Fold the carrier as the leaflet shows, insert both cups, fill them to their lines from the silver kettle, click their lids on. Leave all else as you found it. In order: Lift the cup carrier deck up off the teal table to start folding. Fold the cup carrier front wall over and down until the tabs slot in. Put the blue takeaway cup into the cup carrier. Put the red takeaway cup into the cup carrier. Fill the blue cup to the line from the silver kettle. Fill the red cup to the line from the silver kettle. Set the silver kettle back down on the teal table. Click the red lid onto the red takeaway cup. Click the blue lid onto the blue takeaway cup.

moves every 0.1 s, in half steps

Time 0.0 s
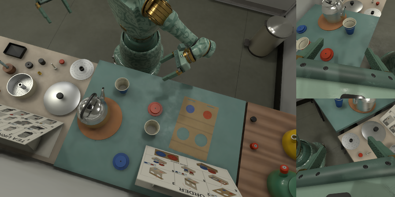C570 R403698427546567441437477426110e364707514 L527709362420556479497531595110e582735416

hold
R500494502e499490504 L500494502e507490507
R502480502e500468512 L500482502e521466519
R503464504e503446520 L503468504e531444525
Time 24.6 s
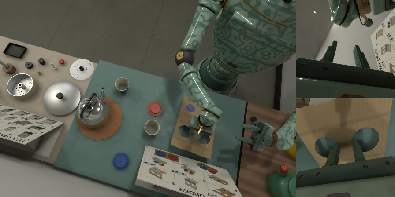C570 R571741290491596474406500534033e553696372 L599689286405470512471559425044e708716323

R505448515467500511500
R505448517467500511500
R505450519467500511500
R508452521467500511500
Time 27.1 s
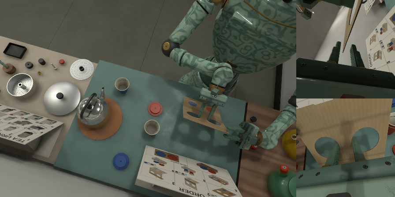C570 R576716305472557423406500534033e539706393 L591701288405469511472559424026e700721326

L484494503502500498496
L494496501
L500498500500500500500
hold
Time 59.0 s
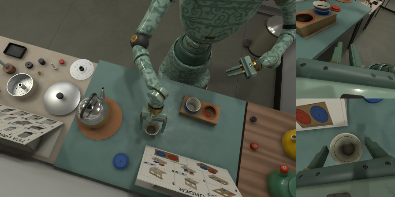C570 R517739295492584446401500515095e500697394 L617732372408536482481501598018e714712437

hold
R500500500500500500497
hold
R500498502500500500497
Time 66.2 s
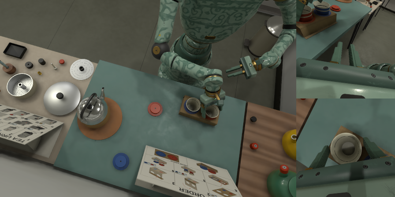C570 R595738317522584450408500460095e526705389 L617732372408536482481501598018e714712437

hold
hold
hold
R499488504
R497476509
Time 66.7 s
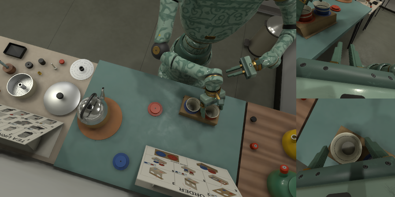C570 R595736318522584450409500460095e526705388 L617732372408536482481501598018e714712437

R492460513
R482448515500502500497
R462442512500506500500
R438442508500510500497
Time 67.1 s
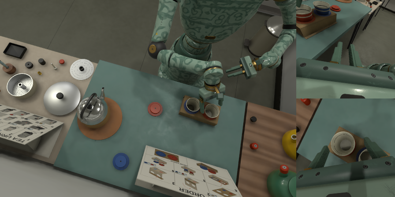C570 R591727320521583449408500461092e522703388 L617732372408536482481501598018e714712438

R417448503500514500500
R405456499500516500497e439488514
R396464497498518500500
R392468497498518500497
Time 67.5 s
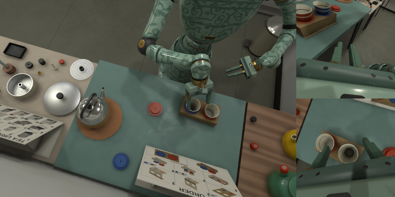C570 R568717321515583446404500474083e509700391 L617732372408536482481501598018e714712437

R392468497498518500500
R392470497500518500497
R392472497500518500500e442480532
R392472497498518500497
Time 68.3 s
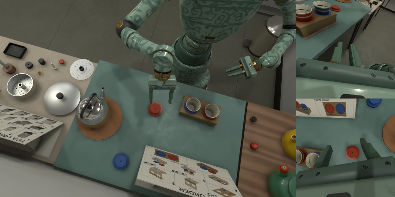C570 R522705320500581442400500500071e484689405 L617732372408536482481501598018e714712438

R392478499498518500500e463478536
R392478499498518500497e467480534
R390478498498518500500e471478531
R390480498498518500497
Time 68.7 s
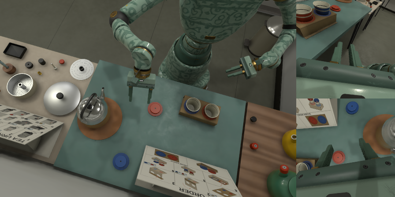C570 R498701319493581441401501513065e476684413 L617732372408536482481501598018e714712437

R391482500498518500500
R392482499498518502497
R392482499498518502500
R391484500498518500497
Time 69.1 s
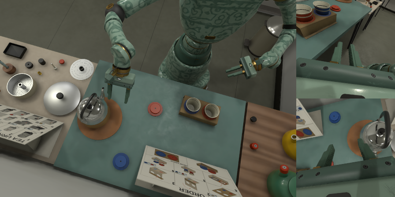C570 R475697319485580442403500526059e472679418 L617732372408536482481501598018e714712438

R389488500498518500500
R391490500498518502497
R394494499498518502500
R403500500498516502500
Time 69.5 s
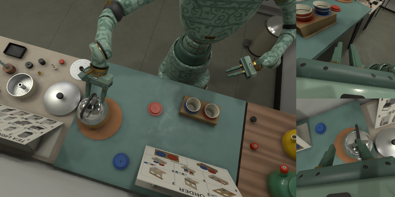C570 R452696320477580444407500538056e470676419 L617732372408536482481501598018e714712438

R427506500498512502500
R453506500498508500500
R480502499498504500500
hold
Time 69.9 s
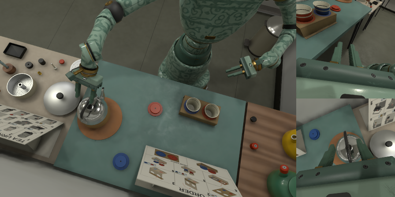C570 R443697319474579444409500542056e471676418 L617732372408536482481501598018e714712437

hold
hold
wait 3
R502500502
hold
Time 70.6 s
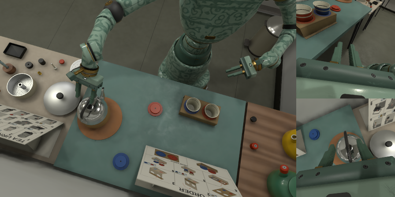C570 R443697319474579444409500542056e471676418 L617732372408536482481501598018e714712437

hold
hold
R497510496
R496522490
R493542481
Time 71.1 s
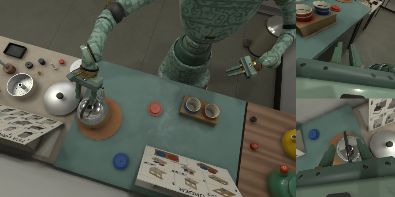C570 R443699319474579444409500542056e471677417 L617732372408536482481501598018e714712437

R490558473500500500481
R487562470
R485558468
R487546470
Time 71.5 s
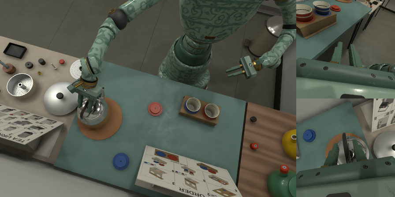C570 R440712312474579444409500542037e476681411 L617732372408536482481501598018e714712437

R490536475
R493522485
R497512492
hold
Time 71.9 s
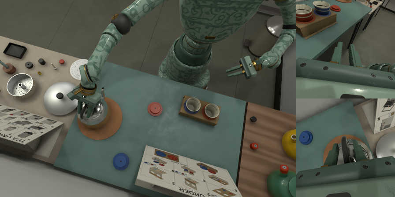C570 R438718308474579444409500542037e479682406 L617732372408536482481501598018e714712437

R500500498
hold
R500498500500498500463
hold
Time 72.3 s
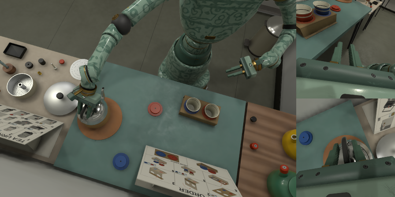C570 R438718308474579444409500542019e479682406 L617732372408536482481501598018e714712437

hold
hold
hold
hold
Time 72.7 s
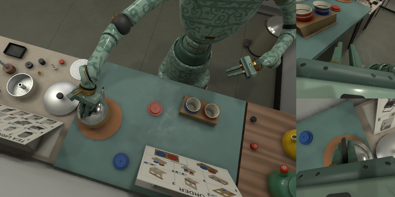C570 R438718308474579444409500542011e479682406 L617732372408536482481501598018e714712437

R500496502 L494494491501500496500
R500490502 L484486476501498494500
R500476502 L473474458502498488500
R504462501 L462462441505496481500
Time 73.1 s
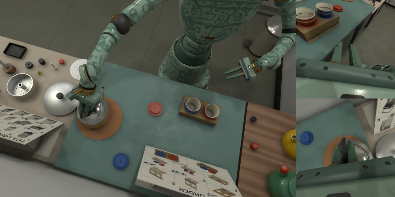C570 R438716308474579444409500542011e479681406 L612728365411542483481500598018e712713430

R522456498500498500500 L458456430505496479500
R544456495498494500500 L456456428504496477500
R572464492496488501500 L454454429506496477500
R589474489494486503500 L454452429506494477500
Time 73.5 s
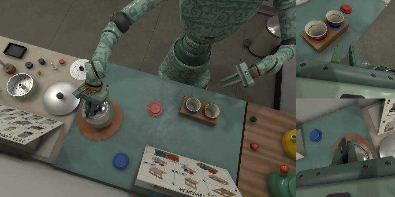C570 R449709306477578441407500537011e478681408 L602719350420558483479500598018e702711406

R599484488494484503500 L456452430505496479500
R603484487496482501500e510522500 L461456435505496481500
R606484489496482501500 L470466454504498485500
R605482487494484501500 L481478471502498489500
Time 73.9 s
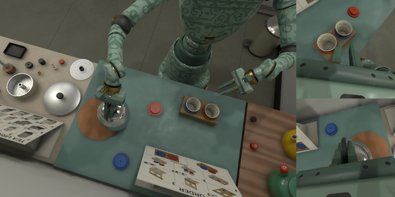C570 R470706303483575436403500525011e479685408 L594712338429569484478500597018e690701386

R606482489494484501500 L492488487
R604482489496484501500
R604484489496482501500
R602482489496484499500
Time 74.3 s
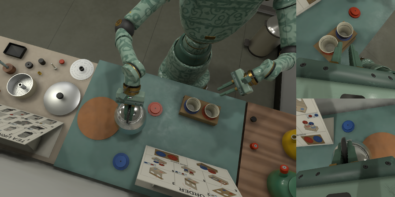C570 R492704300490572432401500514011e483688405 L593711337430570484477500597018e688699384

R602484489496484499500
R601482487496484501500
R604484489496484501500
R602482489496484499500e540514469
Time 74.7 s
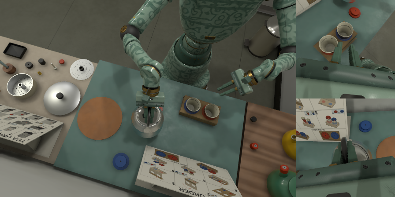C570 R511702297497570429400499504011e489690399 L593711337430570484477500597018e688699384

R602484491496482499500
R602484491496484501500
R602484491496484499500
R602482491496484499500
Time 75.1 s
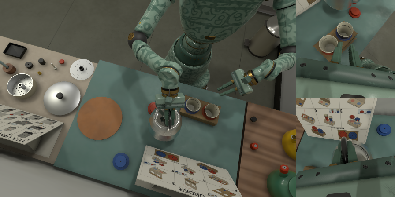C570 R536699294507567426400500490011e498692392 L593711337430570484477500597018e688699384

R600484492498484498500
R600482490496484499500
R602484491496484499500e556502471
R602484491496484499500
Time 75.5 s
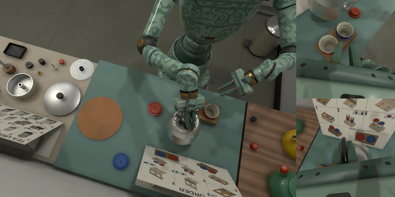C570 R558697291516564425402500479011e509692386 L593711337430570484477500597018e688699384

R602484491498484498500
R600484492498484498500
R596482494496484499500
R590484495496486499500
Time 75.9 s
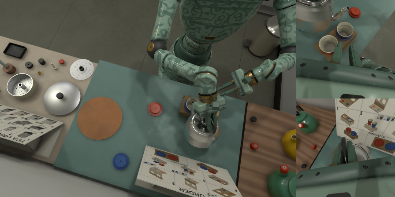C570 R579694288526561425405500467011e520691380 L593711337430570484477500597018e688699384

R566486497498490498500
R542490499500494500500
R518494501500496500500
R505494503
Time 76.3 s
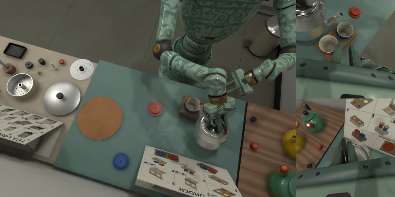C570 R587693287529561426407500463011e527689377 L593711337430570484477500597018e688699384

hold
hold
hold
hold
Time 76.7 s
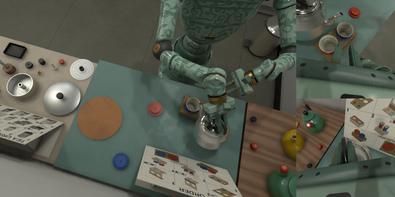C570 R587693287529561426407500463011e526689377 L593711337430570484477500597018e688699384

L501496504
R499494504
hold
hold
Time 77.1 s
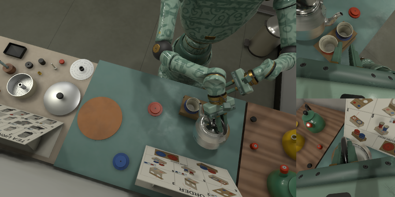C570 R587693287529561426407500463011e526689377 L593711337430570484477500597018e688699384

R499494506498500500500
R498496511494500499500
R495498517487500494500
R492500524483500493500
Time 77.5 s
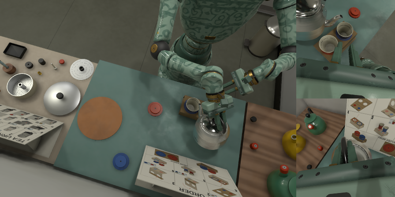C570 R586693289531554422407500463011e524692380 L593711337430570484477500597018e688699384

R490500526483500493500e477540532
R492500526485500494500
R493498521487500494500
R493496517489500496500
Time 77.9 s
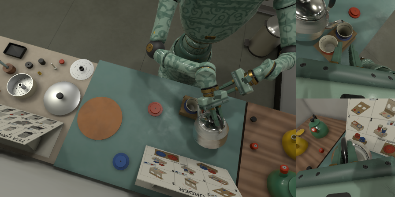C570 R585694293533544416407500463011e519699386 L593711337430570484477500597018e688699384

R496496511493500497500
R497494509496500499500
R499494508496500499500
R497494509496500499500
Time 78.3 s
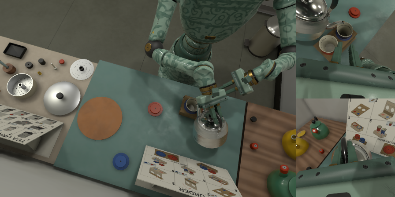C570 R584694295534540415407500463011e518701388 L593711337430570484477500597018e688699384

R497492507496500499500
R497492507496500499500
R499492508495500497500
R499492508495500497500
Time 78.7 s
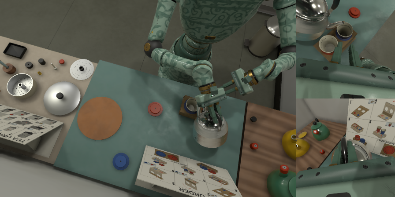C570 R583694296534537414407501463011e517702389 L593711337430570484477500597018e688699384

R499492506494500499500
R497492507494500499500
R499492508496500499500
R499492506496500499500
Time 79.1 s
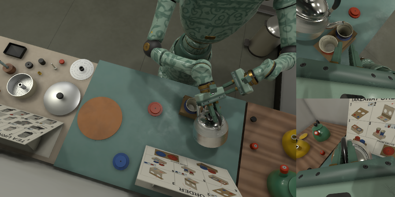C570 R583693296534535413407500463011e516703390 L593711337430570484477500597018e688699384

R499494506
R499494504498500498500
R499494504
hold
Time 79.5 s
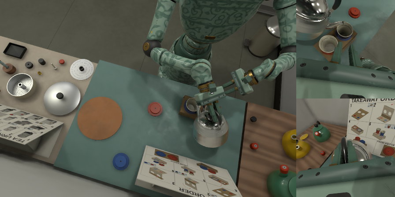C570 R583693297535533412407500463011e516704391 L593711337430570484477500597018e688699384

hold
hold
hold
R499492504496500499500
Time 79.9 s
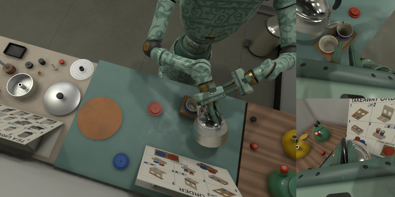C570 R583693297535533412407500463011e516704391 L593711337430570484477500597018e688699384

R499492506
R499492506496500499500
R499490506496500499500
hold
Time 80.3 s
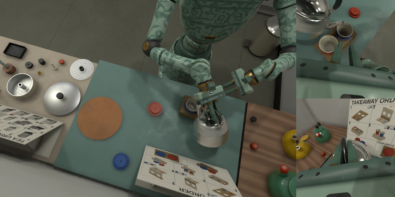C570 R583692298535531411407500463011e515705392 L593711337430570484477500597018e688699384

hold
hold
hold
R499492504496500499500
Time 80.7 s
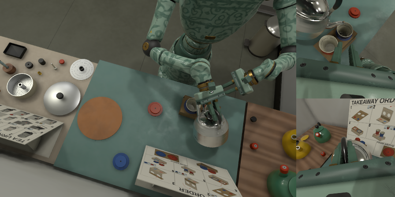C570 R583692298535531411407500463011e515705392 L593711337430570484477500597018e688699384

R497490507
R497490509495500497500
R499492508493500497500
hold
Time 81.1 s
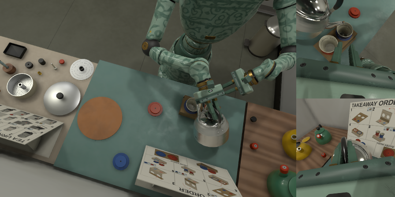C570 R582691299535527410407500464011e514706393 L593711337430570484477500597018e688699384

hold
hold
hold
hold
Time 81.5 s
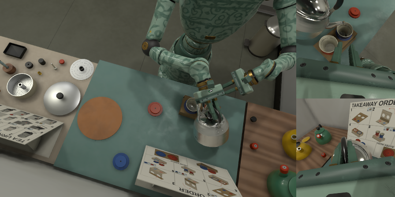C570 R582691299535527410407500463011e514706393 L593711337430570484477500597018e688699384

hold
hold
R499492504
hold
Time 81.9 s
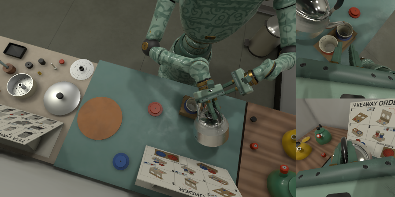C570 R582691299535527411407500463011e514706393 L593711337430570484477500597018e688699384

R499494504496500499500
hold
hold
R499494504
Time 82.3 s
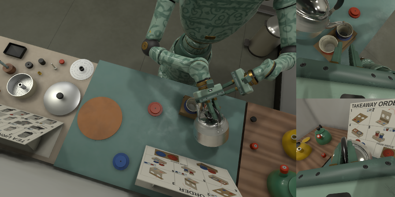C570 R582691299535526410407500463011e514706394 L593711337430570484477500597018e688699384

hold
R499494504496500499500
R499494504
hold
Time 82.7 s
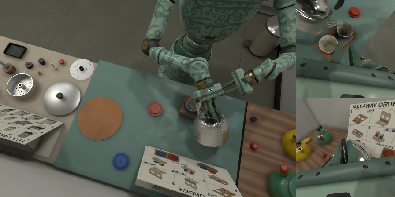C570 R582691299535525410407500463011e514706394 L593711337430570484477500597018e688699384

R499494504
R501494504496500499500
hold
hold
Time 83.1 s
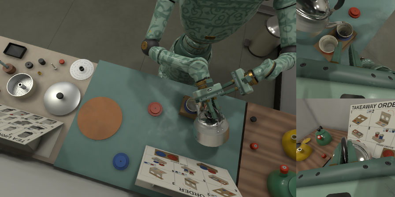C570 R582691300535524410407500463011e514707395 L593711337430570484477500597018e688699384

R499494504
hold
hold
hold
